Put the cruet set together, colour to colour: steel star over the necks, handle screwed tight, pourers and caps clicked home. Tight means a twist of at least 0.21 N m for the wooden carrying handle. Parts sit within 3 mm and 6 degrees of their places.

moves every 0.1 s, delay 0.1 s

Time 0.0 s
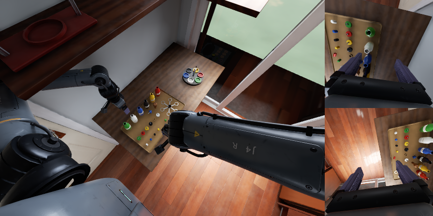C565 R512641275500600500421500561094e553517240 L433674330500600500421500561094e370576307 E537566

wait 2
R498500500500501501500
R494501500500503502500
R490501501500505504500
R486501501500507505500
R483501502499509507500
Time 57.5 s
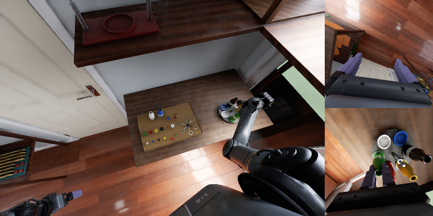C565 R639699327500600500509500600021e583646259 L384674207500600500414500449094e383576140 E469566

R499503501
R499504501
R500504500
R500505500
R500506500
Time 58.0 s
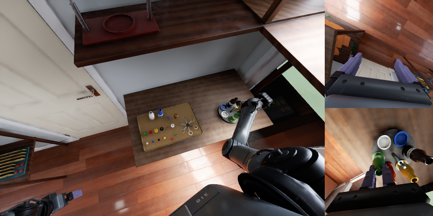C565 R639701327500600500509500600021e582646259 L384674207500600500414500449094e383576140 E469566

R500505500
R500505500
R500505500
R500505500
R500503500
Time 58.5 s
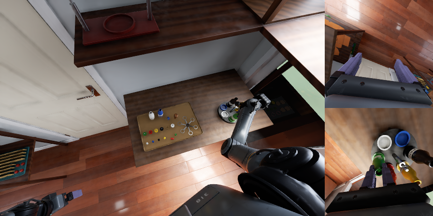C565 R639704327500600500509500600021e581646260 L384674207500600500414500449094e383576140 E469566

hold
hold
R499501500501500500512
hold
hold
hold
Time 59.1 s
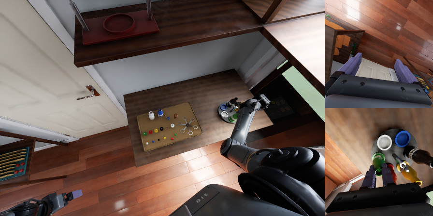C565 R639705327500600500509500600021e581646260 L384674207500600500414500449094e383576140 E469566

hold
hold
hold
hold
R501494500
R499488500
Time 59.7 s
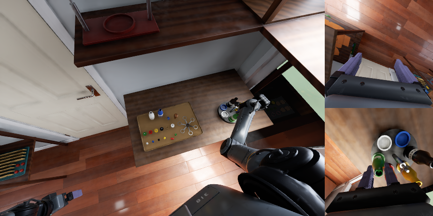C565 R638705327500600500509500600033e581646260 L384674207500600500414500449094e383576140 E469566

R493481500500497500500
R483478499500495500511
R469480499500494500500
R457484500499493500500
R450489502499492501500
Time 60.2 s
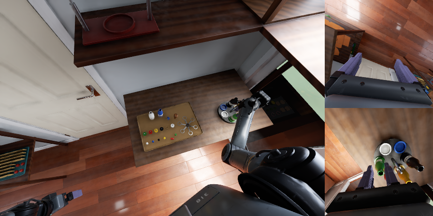C565 R628694327501600500501500600033e581647254 L384674207500600500414500449094e383576140 E469566

R448493503500492501500
R447496504500491500500
R447498504500490500500
R447498505500490501500
R447499505500490501500
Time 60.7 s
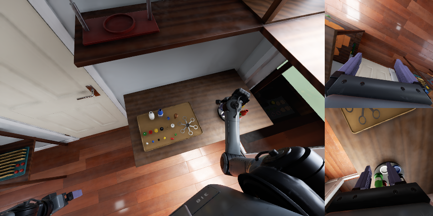C565 R600691329501600500484500599044e578649245 L384674207500600500414500449094e383576140 E469566

R447500505500489500500
R448501504500489500500
R448501504500489501500
R447501504500489501500
R447501504500489501500
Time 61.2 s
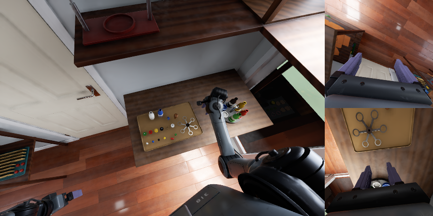C565 R571691331500600500464500593044e576649244 L384674207500600500414500449094e383576140 E469566

R447501504500489501500
R447502504500489500500
R448502504500489500500
R448502504500489501500
R447502504500489501500
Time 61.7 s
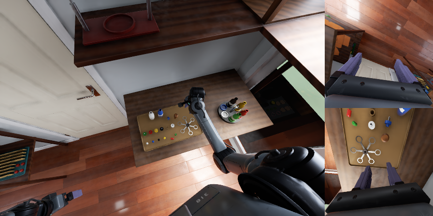C565 R542692334501600500445500584044e571649250 L384674207500600500414500449094e383576140 E469566

R447502505500490500500
R447503505500491500500
R447504505500491501500
R447505505500491501500
R450506505500492501500
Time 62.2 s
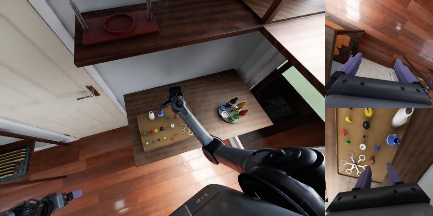C565 R512694336500600500430501572044e559648260 L384674207500600500414500449094e383576140 E469566

R454508504500493501500
R464512502501493500500
R477514501501494500500
R490512501
R498509501
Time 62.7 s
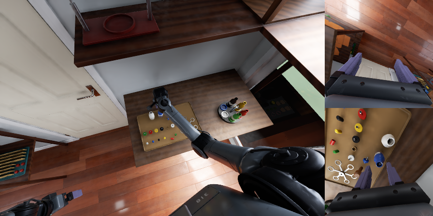C565 R493700338500600500422500563044e546644266 L384674207500600500414500449094e383576140 E469566

R500505500
R500503499
R500501500
hold
hold
hold
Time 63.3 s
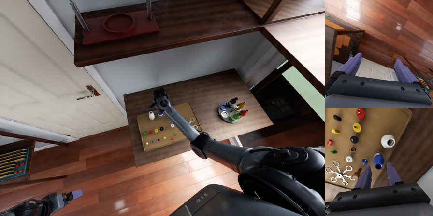C565 R493702338500600500422500563044e545644265 L384674207500600500414500449094e383576140 E469566

hold
R501504500
R501508500
R500514500
R500517500
R500514500
R500509500
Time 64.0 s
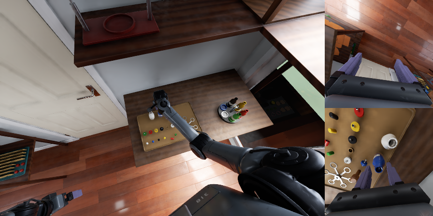C565 R493708338500600500422500563044e543644265 L384674207500600500414500448094e383576140 E469566

R500504500
R500501500
R500500500500500500460
R500500500500500500460
R500500500500500500460
hold
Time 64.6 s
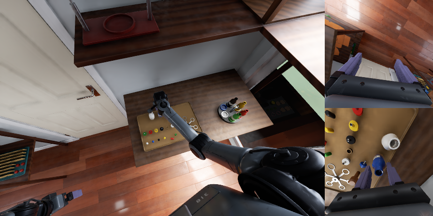C565 R493710338500600500422500563044e543644265 L384674207500600500414500449094e383576140 E469566

hold
R500500500500500500467
hold
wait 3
R500494500
R502488501500501500500
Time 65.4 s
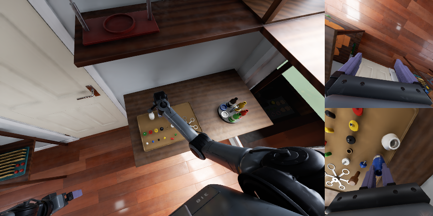C565 R493710338500600500422500563021e543644265 L384674207500600500414500449094e383576140 E469566

R508483504500503500500
R518481506500504500500
R531483509500506500500
R543488512499507500500
R549491514500507500500
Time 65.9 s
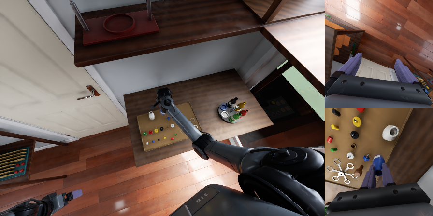C565 R501702341500600500426500567021e548645265 L384674207500600500414500449094e383576140 E469566

R551493513500508500500
R551494512500508500500
R552495511500509499500
R552495510500509499500
R552496509500510500500
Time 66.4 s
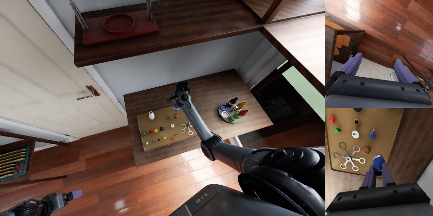C565 R529698347500600500437500578021e558647263 L384674207500600500414500449094e383576140 E469566

R552496509500510500500
R552496507500510499500
R552496507500510499500
R552496507500510500500
R552496506500510500500
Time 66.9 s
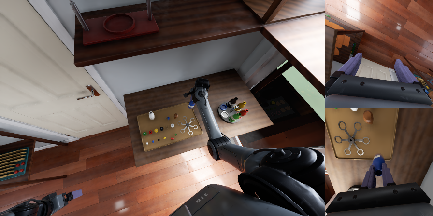C565 R558696351500600500453500588021e566647263 L384674207500600500414500449094e383576140 E469566

R552496504500510500500
R553497504500510499500
R552497503500510499500
R553496503500509500500
R553497501500509500500
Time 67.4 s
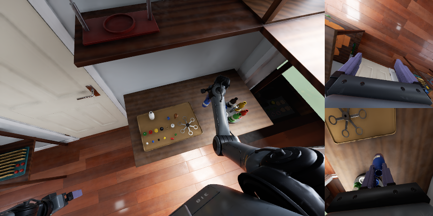C565 R587694354500600500471500596021e572646266 L384674207500600500414500449094e383576140 E469566

R553498500500508499500
R552499499500508499500
R551501499500507500500
R548503498500506500500
R535508498500506500500
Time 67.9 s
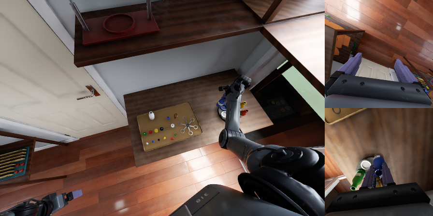C565 R615694353500600500486500599021e580642272 L384674207500600500414500449094e383576140 E469566

R522512498500505499500
R510512499500503499500
R503508500
R500505500
R499503499
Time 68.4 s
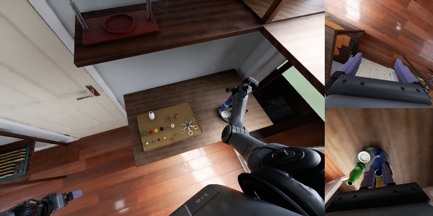C565 R627699353500600500493500600021e582640275 L384674207500600500414500449094e383576140 E469566

hold
hold
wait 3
R501501500
R502503500
R502504500
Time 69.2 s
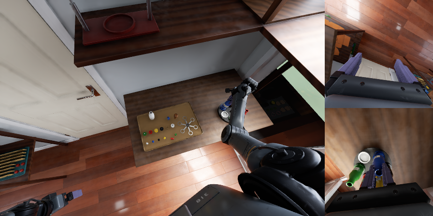C565 R627700352500600500493500600021e582640275 L384674207500600500414500449094e383576140 E469566

R501505500
R500505500
R499505500
R500505500
R500505500
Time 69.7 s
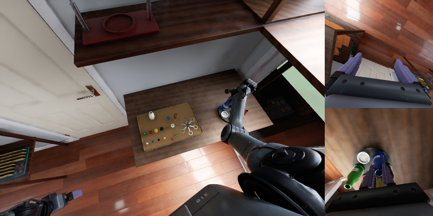C565 R627702352500600500493500600021e582640276 L384674207500600500414500449094e383576140 E469566

R500505501
R500505501
R501503500
hold
hold
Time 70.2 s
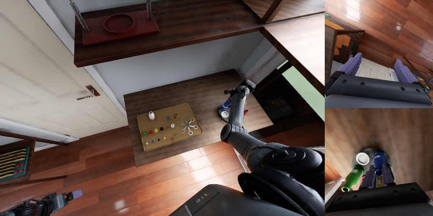C565 R627705353500600500493500600021e581640277 L384674207500600500414500449094e383576140 E469566

R500500500500500500500
hold
hold
hold
R500500500500500500512
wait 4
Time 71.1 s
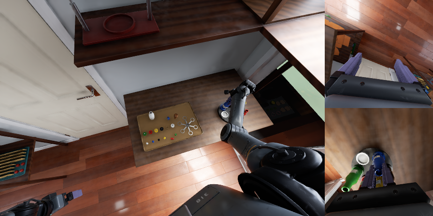C565 R627705353500600500493500600024e581640277 L384674207500600500414500449094e383576140 E469566

hold
hold
hold
R500495500
R499488500500499500500
R492482499500497500500
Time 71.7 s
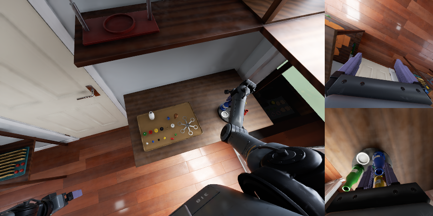C565 R627703353500600500493500600033e582640276 L384674207500600500414500449094e383576140 E469566

R481478498500495500511
R466480496500494500500
R454484495500493500500
R447489493500492500500
R446493492500492500500
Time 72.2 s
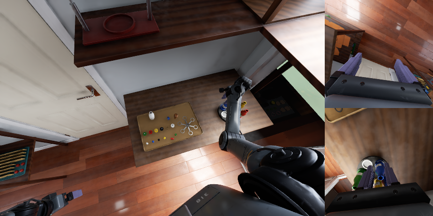C565 R610693351500600500482500598040e579644269 L384674207500600500414500449094e383576140 E469566

R445495492499491501500
R446497492499491501500
R446498492500490500500
R445500492500490500500
R445501492500490501500
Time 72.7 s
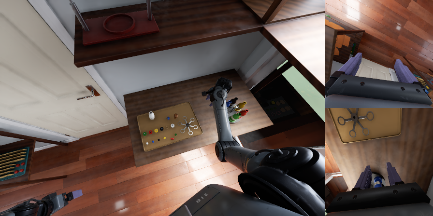C565 R580691347501600500465500594044e574647259 L384674207500600500414500449094e383576140 E469566

R446500493500489501500
R446500493500489500500
R446501494500489500500
R445501494500489501500
R445501494500489501500
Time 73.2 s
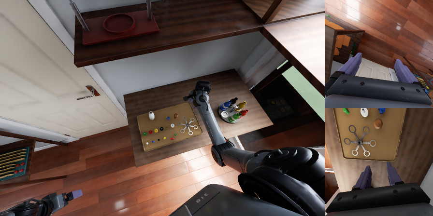C565 R550691343501600500447500585044e570648257 L384674207500600500414500449094e383576140 E469566

R445502494500489500500
R446502493500489500500
R446502493500490501500
R446503493500490501500
R445503493500490500500
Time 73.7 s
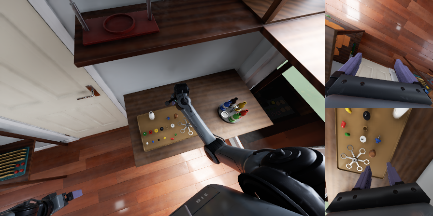C565 R520692339500600500431500572044e561648260 L384674207500600500414500449094e383576140 E469566

R445503492500490500500
R446504492500491501500
R447505491500492501500
R448507491500493500500
R451509493500493500500
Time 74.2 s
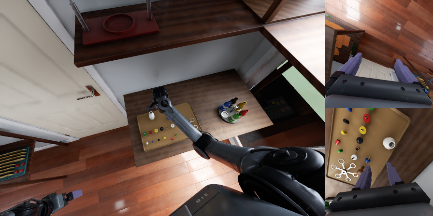C565 R490695335500600500419500559044e548645265 L384674207500600500414500449094e383576140 E469566

R463512495500493501500
R476513496500494501500
R490512498 L501500500
R497509500
R500506500
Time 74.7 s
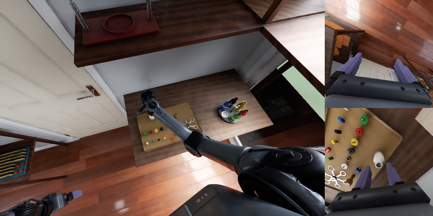C565 R475701333500600500414500551044e536640267 L384674207500600500414500448094e383576140 E469566

R500503500
hold
hold
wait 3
R500504499
R500509499
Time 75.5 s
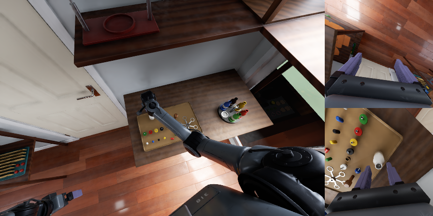C565 R475702333500600500414500551044e536640267 L384674207500600500414500449094e383576140 E469566

R500514499
R500516499
R500514500
R500509500
R499504500
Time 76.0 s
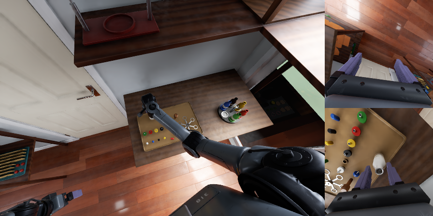C565 R475709333500600500414500551044e534640266 L384674207500600500414500449094e383576140 E469566

hold
hold
R500500500500500500460
R500500500500500500460
R500500500500500500460
hold
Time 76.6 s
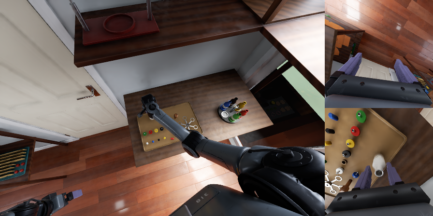C565 R475710333500600500414500551044e534640266 L384674207500600500414500449094e383576140 E469566

R500500500500500500460
R500500500500500500473
hold
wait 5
R500494500
R502487500500501500500
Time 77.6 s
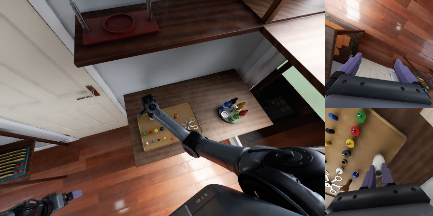C565 R475710333500600500414500551021e534640266 L384674207500600500414500449094e383576140 E469566

R510480501500504500500
R521476501500506500500
R535475502500507500500
R545477501499507500500
R550480501499508499500
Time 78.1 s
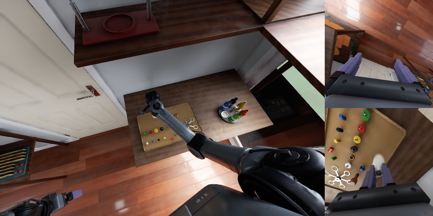C565 R484699333500600501418499558021e542643265 L384674207500600500414500449094e383576140 E469566

R552482502500509499500
R553484502500509500500
R553487502500510500500
R553489502500511499500
R554490502500511499500
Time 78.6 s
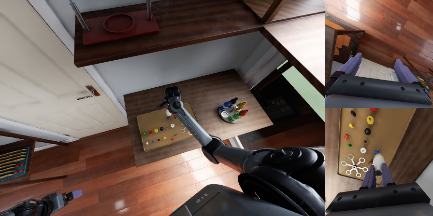C565 R512690334499600500429499571021e560648259 L384674207500600500414500449094e383576140 E469566

R554491502500511500500
R554493501500511500500
R554495502500511499500e516501487
R555496502499512499500e513500488
R554497501499512500500e512500491
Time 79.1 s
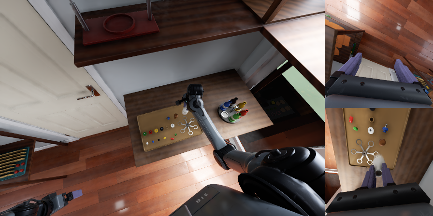C565 R542685334500600501446500584021e573649253 L384674207500600500414500449094e383576140 E469566

R555498502500511500500
R555500502500511499500
R554501502500512499500
R554503501500511500500
R554504501500510500500
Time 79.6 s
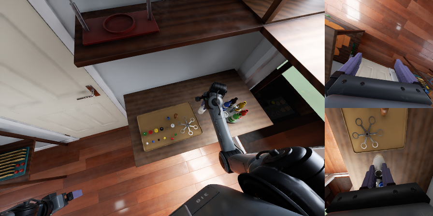C565 R573685335500600500466500594021e578649249 L384674207500600500414500449094e383576140 E469566

R554505502500510499500
R554507503500510499500
R554509502500510500500
R553511501500509500500
R551512502501508499500
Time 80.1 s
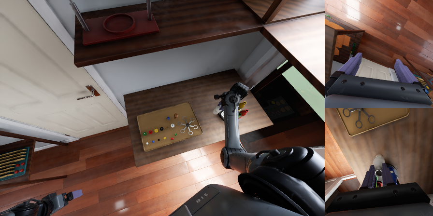C565 R603688335499600500485500599021e579648252 L384674207500600500414500449094e383576140 E469566

R548514502500507499500
R536516502500506499500
R523516502500506499500
R510514500
R503509500
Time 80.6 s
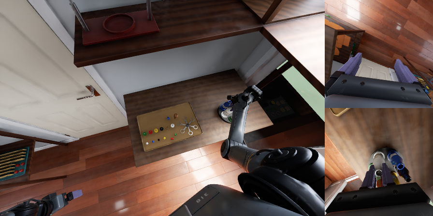C565 R625697336500600500499500600021e581646260 L384674207500600500414500449094e383576140 E469566

R499505500
R500503501
hold
hold
hold
